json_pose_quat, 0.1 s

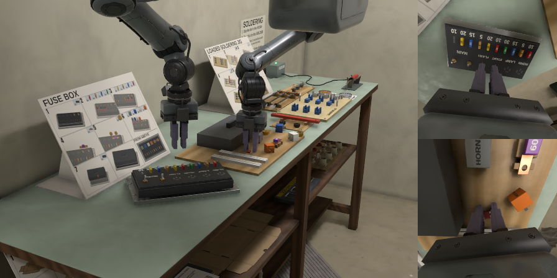R 267 -209 24, 0 0 -100, -98 -22 0, 19. L 326 151 138, 1 1 -100, -71 -71 -1, 14. Base. Camera -436 1377 649, 45 -83 -33, -88 -48 1
{"right": {"position": [0.267, -0.209, 0.024], "rotation": [0.000, -0.781, 0.625, -0.001], "gripper": 0.019}, "left": {"position": [0.326, 0.151, 0.138], "rotation": [0.006, -0.923, 0.384, -0.005], "gripper": 0.014}, "base": [0.000, 0.000, 0.000]}

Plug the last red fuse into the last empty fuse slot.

{"right": {"position": [0.266, -0.209, 0.023], "gripper": 0.015}, "left": {"position": [0.304, 0.142, 0.150], "rotation": [0.003, -0.923, 0.384, 0.000]}}
